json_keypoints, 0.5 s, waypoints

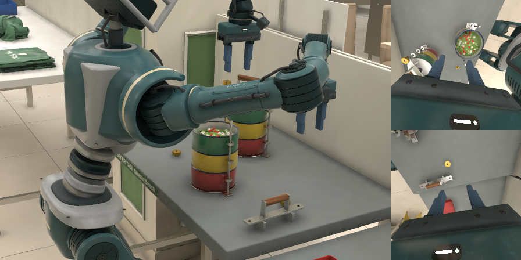R 453 -251 1058, 2 -1 -100, 100 1 2, 50. L 379 -12 1166, -1 0 -100, -100 1 1, 50. Base. Camera -504 -1372 1584, 45 82 -35, 88 -48 3
{"right": {"points": [451.2, -250.4, 1177.5, 418.2, -251.6, 1056.9, 488.6, -250.6, 1058.2]}, "left": {"points": [379.8, -11.5, 1285.5, 343.8, -11.4, 1165.7, 414.3, -12.4, 1165.3]}, "base": [0.0, 0.0, 0.000]}

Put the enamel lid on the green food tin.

{"right": {"points": [451.2, -250.2, 1177.7, 418.2, -251.4, 1057.1, 488.6, -250.4, 1058.4]}, "left": {"points": [344.3, 173.8, 1259.4, 305.8, 180.5, 1140.5, 374.0, 162.6, 1138.4]}}
